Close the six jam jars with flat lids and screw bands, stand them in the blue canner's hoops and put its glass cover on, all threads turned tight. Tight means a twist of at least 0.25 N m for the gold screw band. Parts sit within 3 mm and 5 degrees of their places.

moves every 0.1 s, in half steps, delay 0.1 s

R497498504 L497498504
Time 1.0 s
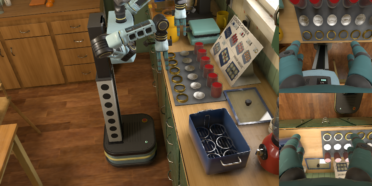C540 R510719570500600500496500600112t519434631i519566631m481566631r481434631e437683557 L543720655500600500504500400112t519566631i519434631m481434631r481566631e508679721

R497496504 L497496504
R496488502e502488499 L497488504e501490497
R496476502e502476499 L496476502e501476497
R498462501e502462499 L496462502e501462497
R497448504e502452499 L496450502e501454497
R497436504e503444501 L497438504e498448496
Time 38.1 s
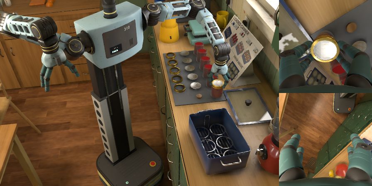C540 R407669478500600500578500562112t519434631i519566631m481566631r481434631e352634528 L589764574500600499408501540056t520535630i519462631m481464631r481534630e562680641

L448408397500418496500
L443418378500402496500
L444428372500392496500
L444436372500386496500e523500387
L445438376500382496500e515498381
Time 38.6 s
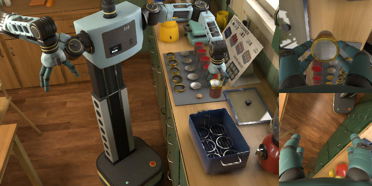C540 R406669477500600500578500562112t519434631i519566631m481566631r481434631e352634528 L578747549503600501404503471056t520535630i519462631m481464631r481534630e566681624

L445438378500380496500e506496372
L443436378500380496500e496496370
L441438376500380496500e484494361
L442440372502384498500e472486360
L442444370502390498500
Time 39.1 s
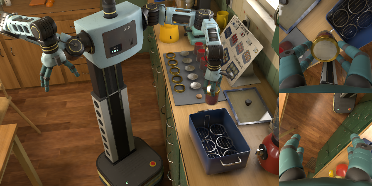C540 R406669478500600500578500562112t519434631i519566631m481566631r481434631e352634528 L567735523503600506461506408056t520535630i519462631m481464631r481534630e565680596

L443468376502404498500
L449496391502420498500
L462524426500444498500
L478538461498464498500
L493532488498482498500
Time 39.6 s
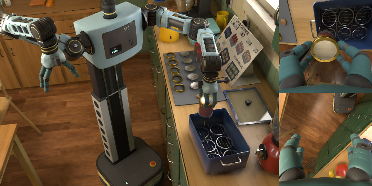C540 R405670477500600500578500562112t519434631i519566631m481566631r481434631e351634529 L557735501500600509515509402056t520535630i519462631m481464631r481534630e555680574

hold
hold
hold
hold
hold
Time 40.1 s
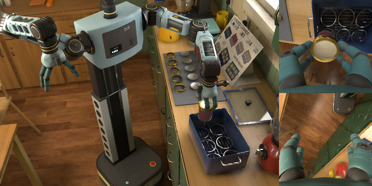C540 R406669478500600500578500562112t519434631i519566631m481566631r481434631e351634529 L557737501500600508518508402056t520535630i519462631m481464631r481534630e555681573

hold
L500496506
hold
hold
hold
